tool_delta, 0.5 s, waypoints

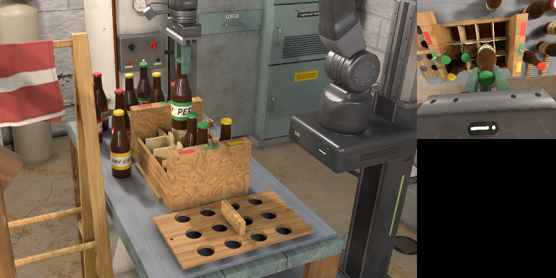R -54 422 1275, 0 100 0, -42 0 91, 29. Base. Camera 741, 1 44 90, 100 -3 0

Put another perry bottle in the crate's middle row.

R500500577500500500490 B500500500
